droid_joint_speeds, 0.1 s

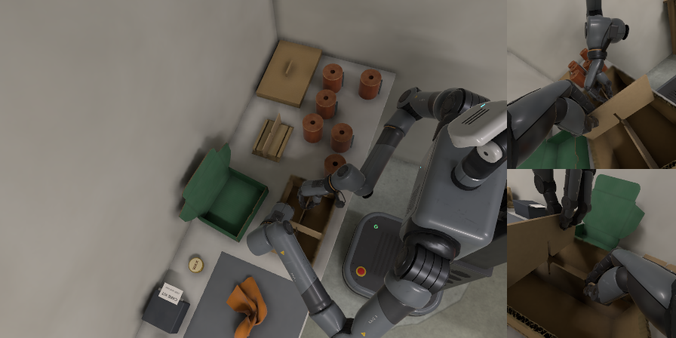R joints 22 34 -73 116 -11 -62 94, 428 69 72, 6 37 -92, 99 7 10, 0, tips 17 39 123, 24 53 125, 6 52 124, -14 43 56. L joints 14 50 -16 120 88 -80 -52, 462 165 166, 4 -9 -100, 4 100 -9, 0, tips 17 -39 123, 24 -53 125, 6 -53 124, -14 -43 56. Torso joints 723. Base. Camera 255 445 1468, 27 -29 -92, -91 -39 -14

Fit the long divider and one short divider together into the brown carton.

[0.00, 0.00, 0.00, 0.00, 0.00, 0.00, 0.00, 1.00, 0.000, 0.000, 0.000, 0.000, 0.000, 0.000, 0.000, 0.000, 0.000, 0.000, 0.000, 0.000, 0.05, -0.08, -0.13, -0.22, -0.03, 0.01, -0.09, 1.00, 0.000, 0.000, 0.000, 0.000, 0.000, 0.000, 0.000, 0.000, 0.000, 0.000, 0.000, 0.000, 0.000, 0.000, 0.000, 0.00]
